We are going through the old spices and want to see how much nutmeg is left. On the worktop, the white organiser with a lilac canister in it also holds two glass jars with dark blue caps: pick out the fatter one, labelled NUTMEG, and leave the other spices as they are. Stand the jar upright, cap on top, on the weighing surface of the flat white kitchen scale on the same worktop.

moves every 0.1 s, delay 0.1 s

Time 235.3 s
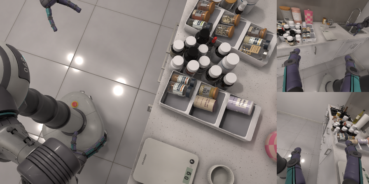C576 R465688257534542584592467480083t500450596i508549597m492549597e462619239 L445675348565542437434490425083t500550596i508451597m492451597e367642394

hold
R500502500 L500502500
R500508500e500509500 L500508500e500509500
R500517500e500517500 L500516500e500517500
R500523500e501523499 L500523500e500522500
R500526500e502525497 L500526500e501523501
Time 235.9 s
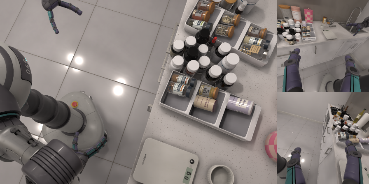C576 R465693257533542584592467480083t500450596i508549597m492549597e463623239 L445680348565542437434490425083t500550596i508451597m492451597e367646395

R500524500e501524498 L500524500e501523500
R500521500e500521500 L500521500e500522500
R499520500e500520500 L500520500e500520500
R499520500e500520500 L500520500e500520500
R500517499e498518503 L500517500e499519499
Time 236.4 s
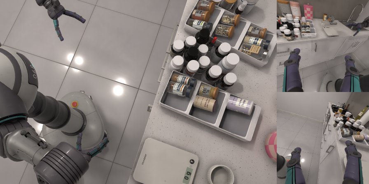C576 R465706257533542584592467480083t500450596i508549597m492549597e463635238 L445692348565542437434490425083t500550596i508451597m492451597e367658395

R500509500e497511505 L499510500e498514499
hold
R500500500
L500500499
hold
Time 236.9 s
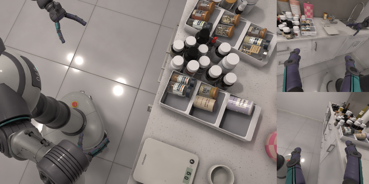C576 R465709257533542584592467480083t500450596i508549597m492549597e462640239 L445696348565542437434490425083t500550596i508451597m492451597e367663394

L500500500
R504500503499502502500t500504500i500496500m500496500
R513500508498505506500t500507500i500493500m500493500
R525501515498510510500t500510500i500490500m500490500
R535502522497515514500t500510500i500490500m500490500
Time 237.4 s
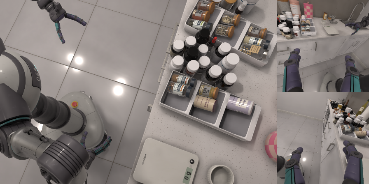C576 R469710259535545582593472476077t500456596i508543597m492543597e462639242 L445696348565542437434490425083t500550596i508451597m492451597e367663394

R542502526497519517500t500506501i500498500m500498500
R546502527497520518500t500513501i500490501m500490501
R547503528498521518500t500497500i500499500m500499500
R547504528500522518500t500498498i500497499m500497499
R546504529502524517500t500498498
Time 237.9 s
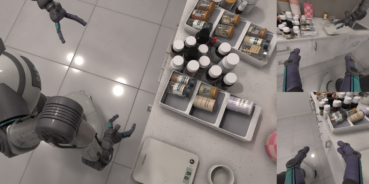C576 R493712273544562565584499445058t500465597i508534598m492534598e460635263 L445696348565542437434490425083t500550596i508451597m492451597e367663394

R546504529503524516500t500507500i500495500m500495500
R546506528504525516500t500522498i500484499m500484499
R546508528505526516500t500499500i500501500m500501500
R537507523506522512500t500494500
R524504514505515508500e509509495
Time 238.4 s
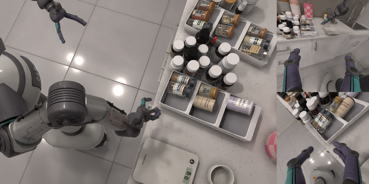C576 R518715288550572549549524416044t500473596i508528597m492528597e461640273 L445696348565542437434490425083t500550596i508451597m492451597e367663394

R514505508503510506500e510505482
R510506507503508505500e513505469
R508511511503507505500e519514447
R511504509503507504500e521527431
R515496504503508503500e514528449
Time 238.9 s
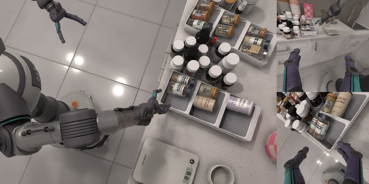C576 R525719294550574545529535411056t500466596i508533597m492533597e471649252 L445696348565542437434490425083t500550596i508451597m492451597e367663394

R516498504504510504500e509523480
R519508512507516508500e511525504
R523514516510521511500
R519514513510518510500
R512511509509513507500
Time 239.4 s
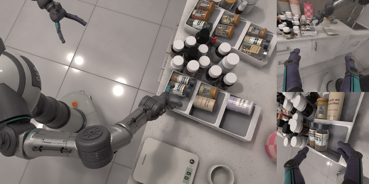C576 R535722298552576540500547412056t500466596i508534597m492534597e475660250 L445696348565542437434490425083t500550596i508451597m492451597e367663394

R506506505505508504500
R502502502502503501500e500500507
R500500501501501500500
R500500500
hold
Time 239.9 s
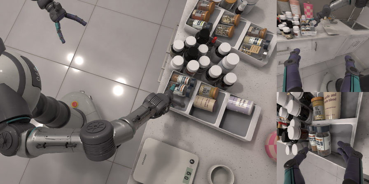C576 R538725300552575540489553416056t500466596i508534597m492534597e477665254 L445696348565542437434490425083t500550596i508451597m492451597e367663394

hold
R503506504
R507512508500501500500
R512518511
R515520512500501500500
R512517509
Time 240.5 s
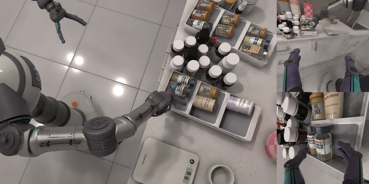C576 R541729303552575540488553416056t500466596i508534597m492534597e478671258 L445696348565542437434490425083t500550596i508451597m492451597e367663394

R508512506t500502500i500498500m500498500
R504507503t500506500i500495500m500495500
R502504501t500509500i500492500m500492500
Rt500510500i500490500m500490500
Rt500503500i500496500m500496500
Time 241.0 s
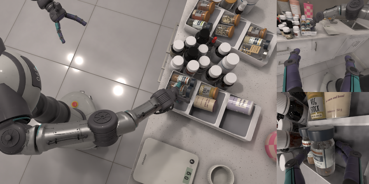C576 R545735306552576539487553416047t500471597i508529597m492529597e477682264 L445696348565542437434490425083t500550596i508451597m492451597e367663394

Rt500511498i500491499m500491499
Rt500521494i500484497m500484497
Rt500523492i500482496m500482496
Rt500526490i500478494m500478494
hold
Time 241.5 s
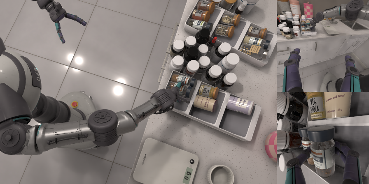C576 R545736306552576539488553416040t500475596i508526597m492526597e477683264 L445696348565542437434490425083t500550596i508451597m492451597e367663394

Rm500477494
hold
hold
hold
R500492500
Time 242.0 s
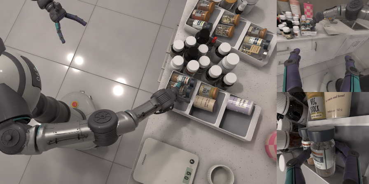C576 R545736306552576539488553416040t500475596i508526597m492526597e477683264 L445696348565542437434490425083t500550596i508451597m492451597e367663394

R500484499
R498474496499500498500
R497467492498500496500
R495468485497500492500
R492474479496499489500
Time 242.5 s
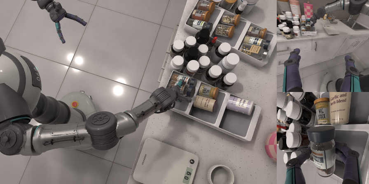C576 R544724304556574538490551415039t500475596i508526597m492526597e477668259 L445696348565542437434490425083t500550596i508451597m492451597e367663394

R490481477496498489500
R490487476496498489500
R492490474496499489500e483472532
R494489472496500489500e486482522
R492492466495499486500e490488512
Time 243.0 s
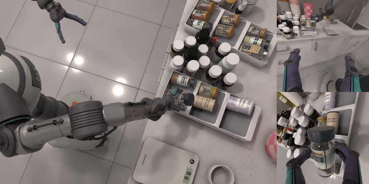C576 R540716293568565535502546411039t500475596i508526597m492526597e471651267 L445696348565542437434490425083t500550596i508451597m492451597e367663394

R489494460493499483500e493492506
R487496456493499482500e497497503
R487498456493499482500e502503499
R487501456493498481500e507509494
R487503455493498481500e511514488
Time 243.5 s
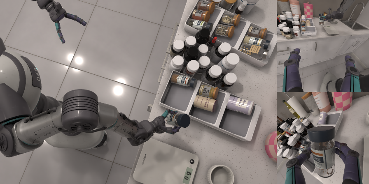C576 R534713272584546530515533407039t500475596i508526597m492526597e468648270 L445696348565542437434490425083t500550596i508451597m492451597e367663394

R487505456493498482500
R487507457493498482500
R487510457493498481500
R487512458494498481500
R489516462494498484500
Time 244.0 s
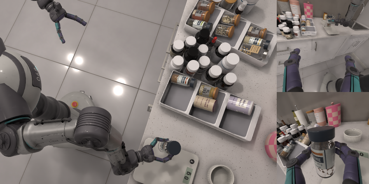C576 R527717246594516529527511404039t500475596i508526597m492526597e476663256 L445696348565542437434490425083t500550596i508451597m492451597e367663394

R490518467495499487500
R493518477497500491500e503531484
R496515487499500496500
R498510495
R499505499
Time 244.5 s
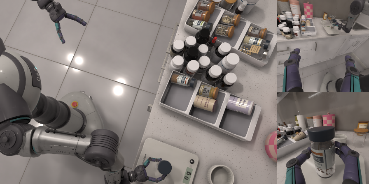C576 R523725233596502529529500404039t500475596i508526597m492526597e478677248 L445696348565542437434490425083t500550596i508451597m492451597e367663394

R500502500
hold
hold
hold
hold
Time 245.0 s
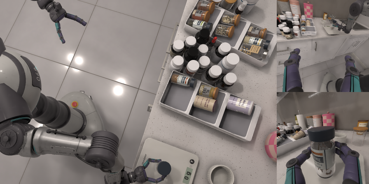C576 R523726233596502529529500404039t500475596i508526597m492526597e478677248 L445696348565542437434490425083t500550596i508451597m492451597e367663394

R499505501500500499500
R499511500501500498500
R499511499
R499508499t500519494i500483496m500483496
R500504500t500507499i500494499m500494499
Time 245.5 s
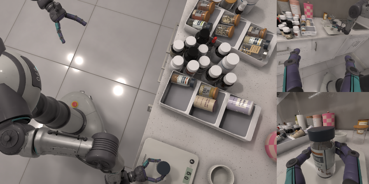C576 R523730233596500529529500404040t500475596i508526597m492526597e477682246 L445696348565542437434490425083t500550596i508451597m492451597e367663394

R500502500t500499500i500501500m500501500
hold
Ri500501500m500501500
Rt500499500
Rt500498500i500503500m500503500
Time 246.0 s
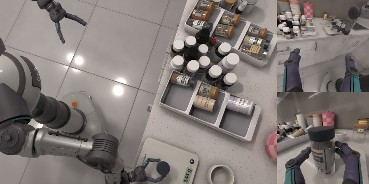C576 R523731233596500529529501404044t500473596i508528597m492528597e477682246 L445696348565542437434490425083t500550596i508451597m492451597e367663394

Rt500494500i500505500m500505500
Rt500495500i500504500m500504500
R496499499t500497500i500502500m500502500
R490498497t500496500i500504500m500504500
R482493494t500493500i500507500m500507500
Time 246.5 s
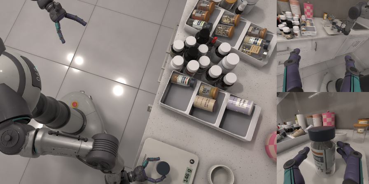C576 R522731233596500529529501404053t500468596i508532597m492532597e477682246 L445696348565542437434490425083t500550596i508451597m492451597e367663394

R473485491t500490500i500510500m500510500
R469477490t500490500i500510500m500510500e498479489 Le500500500
R470470490t500493500m500506500e495469481
R474468492e492466479
R480471494e491469484
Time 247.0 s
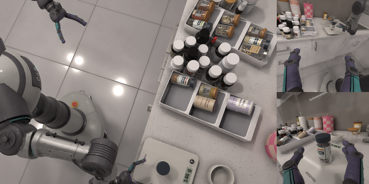C576 R509722228596501529529500404077t500456596i508544597m492544597e476673241 L445696348565542437434490425083t500550596i508451597m492451597e367663394

R487478496e492476489
R493487498e494485492
R497494499e496493494
hold
R500499500
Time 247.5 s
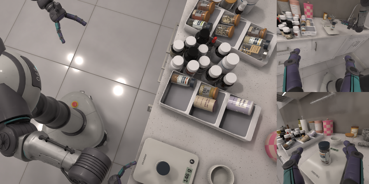C576 R502712226596500529529501404079t500455596i508545597m492545597e473662236 L445696348565542437434490425083t500550596i508451597m492451597e367663394

hold
hold
hold
hold
hold
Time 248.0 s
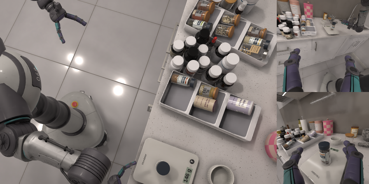C576 R502712226596500529529501404079t500455596i508545597m492545597e473662236 L445696348565542437434490425083t500550596i508451597m492451597e367663394

hold
hold
hold
hold
hold
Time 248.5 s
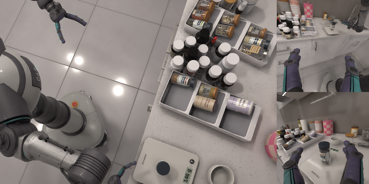C576 R502712226596500529529501404079t500455596i508545597m492545597e473662236 L445696348565542437434490425083t500550596i508451597m492451597e367663394

done
